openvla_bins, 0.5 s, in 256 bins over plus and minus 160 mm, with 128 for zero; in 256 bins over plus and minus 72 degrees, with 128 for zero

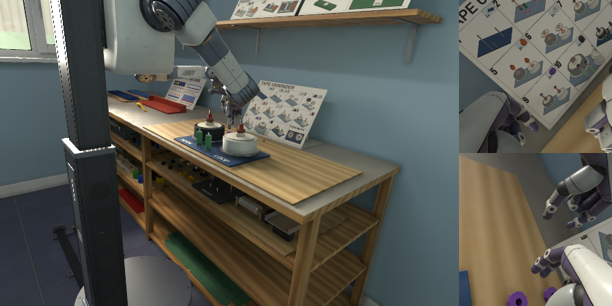R 3 -143 1433, -5 94 33, 9 -33 94, 72, tips 15 4 125, 24 89 125, 6 93 125, -10 40 66, -21 39 60. L 0 -229 1539, -3 96 29, -92 8 -39, 25, tips 15 -19 124, 15 -75 125, 6 -44 74, -10 -40 66, -22 -39 59. Base. Camera 1208, 5 -94 -33

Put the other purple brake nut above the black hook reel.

127 145 135 128 128 128 117 128 135 128 128 119 128 128 118 128 128 128 128 128 128 128 128 128 128 128 128 128 67 128 128 128 128 128 128 128 128 128 128 128 128 128 128 128 128 128 128
